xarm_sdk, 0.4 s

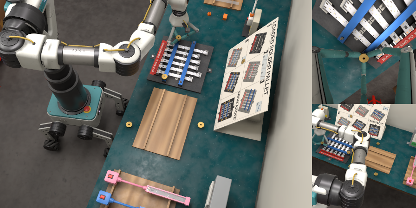R 583 178 9, 0 0 -100, -100 -6 0, 19, tips 0 -17 167, 13 8 167, -14 7 167. Base. Camera 674 -793 1253, -10 45 -89, 99 15 -4
arm.set_servo_cartesian([582.8, 177.5, 9.0, -180.0, -0.1, -86.4])
arm.set_gripper_position(92)
arm.move_thumb(0.0, -16.7, 166.6)
arm.move_index(13.4, 7.8, 166.7)
arm.move_middle(-13.8, 7.1, 166.6)
base.move(0.0, 0.0, 0.0)

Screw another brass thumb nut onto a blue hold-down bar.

arm.set_servo_cartesian([582.3, 176.8, 9.9, -180.1, 0.2, -149.0])
arm.set_gripper_position(19)
arm.move_thumb(0.0, -3.6, 159.3)
arm.move_index(-0.8, -0.7, 158.2)
arm.move_middle(1.3, -1.1, 157.4)
